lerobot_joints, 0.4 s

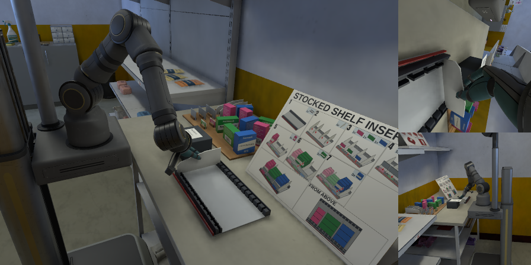R joints 30 37 -38 114 68 86 139, 352 -227 63, 75 0 -66, -10 99 -11, 0, tips 13 34 105, 18 47 105, 3 44 106. Torso joints 531. Base. Camera 45 -867 495, 40 81 -44, 90 -43 3
{"j1.pos": 29.6, "j2.pos": 36.8, "j3.pos": -37.5, "j4.pos": 113.7, "j5.pos": 67.8, "j6.pos": 85.9, "j7.pos": 139.4, "grip.pos": 0, "thumb_x.pos": 12.7, "thumb_y.pos": 33.5, "thumb_z.pos": 105.2, "index_x.pos": 18.2, "index_y.pos": 46.6, "index_z.pos": 105.3, "middle_x.pos": 2.9, "middle_y.pos": 44.5, "middle_z.pos": 105.5, "t1.pos": 530.6, "forward.pos": 0.0, "left.pos": 0.0, "turn_left.pos": 0.0}

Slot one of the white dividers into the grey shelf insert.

{"j1.pos": 29.9, "j2.pos": 38.3, "j3.pos": -36.9, "j4.pos": 113.2, "j5.pos": 68.6, "j6.pos": 85.3, "j7.pos": 139.2, "grip.pos": 0, "thumb_x.pos": 12.6, "thumb_y.pos": 38.6, "thumb_z.pos": 103.8, "index_x.pos": 17.8, "index_y.pos": 45.2, "index_z.pos": 105.3, "middle_x.pos": 3.2, "middle_y.pos": 41.5, "middle_z.pos": 104.1, "t1.pos": 530.6, "forward.pos": 0.0, "left.pos": 0.0, "turn_left.pos": 0.0}
